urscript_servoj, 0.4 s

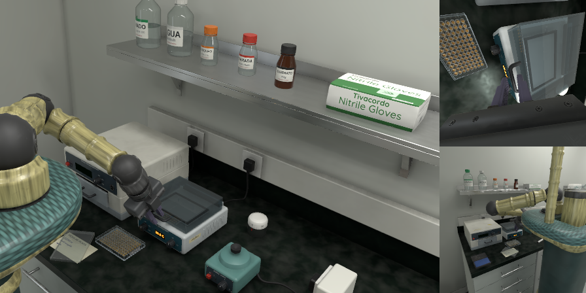R joints -57 101 -60 135 148 76 -1, 453 0 1016, 45 -1 -89, 89 1 45, 19. Torso joints 984. Camera -285 -763 1796, 71 53 -46, 62 -78 6
servoj([-0.9942, 1.7709, -1.0392, 2.3623, 2.5799, 1.3352, -0.0242])
rq_move(210)
set_torso([0.984])

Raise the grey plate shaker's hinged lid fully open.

servoj([-0.9940, 1.7692, -1.0406, 2.3590, 2.5759, 1.3309, -0.0221])
rq_move(254)
